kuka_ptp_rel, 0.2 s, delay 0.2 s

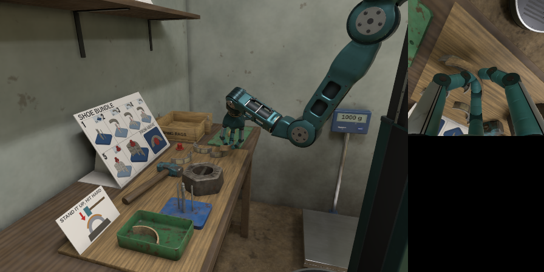R joints 36 17 97 -36 -86 -122, 407 -318 70, 10 -10 -99, 14 99 -8, 3, tips 0 -8 150, 11 6 152, -7 4 150. Torso joints 697. Base. Camera 483 731 501, 3 -94 -35, -100 -3 -2

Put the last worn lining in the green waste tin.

PTP_REL {A1 -2.66, A2 -1.80, A3 4.29, A4 -0.60, A5 -0.76, A6 -0.36}
GRIP(0.0)
